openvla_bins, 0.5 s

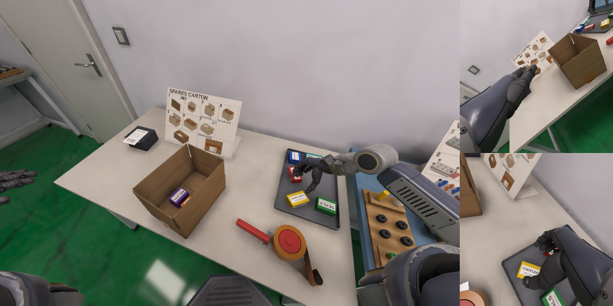R 263 105 599, -26 78 57, -22 -62 75, 66, tips 15 6 125, 21 87 125, 4 87 126, -12 88 122, -28 90 109. L -513 145 362, 14 50 86, -51 78 -37, 30, tips 56 -104 74, 27 -144 97, 4 -153 102, -18 -145 97, -40 -123 85. Base. Head -3 47. Camera 1426, 0 -68 -73

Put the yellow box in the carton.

152 148 152 132 115 120 174 128 128 128 128 128 128 128 128 128 128 128 128 128 128 128 128 128 128 128 128 128 79 128 128 128 128 128 128 128 128 128 128 128 128 128 128 128 128 128 128 128 128
